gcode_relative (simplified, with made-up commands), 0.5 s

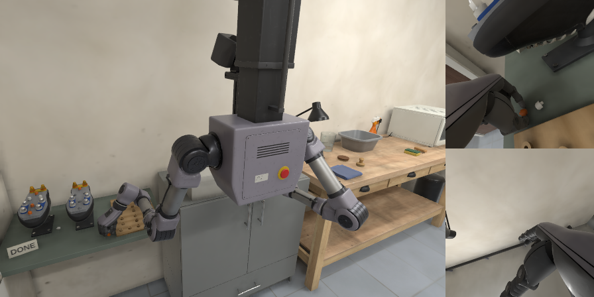R 237 -423 385, 2 -73 68, 82 40 41, 96, tips 15 -12 123, 26 105 124, 5 106 125, -16 106 122, -40 102 103. L 448 481 15, 0 0 -100, 16 -99 0, 8, tips 15 -30 124, 22 -61 125, 5 -44 74, -11 -41 66, -27 -38 59. Base. Camera -663 490 813, 83 -45 -34, -47 -88 3

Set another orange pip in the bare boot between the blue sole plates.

T2 G91 G1 X-0.6 Y-0.1 Z0.0 A0.0 B0.0 C0.0 S0.0
T2 M100 (thumb) -0.3 -4.0 0.4
T2 M100 (index) -0.3 3.5 0.1
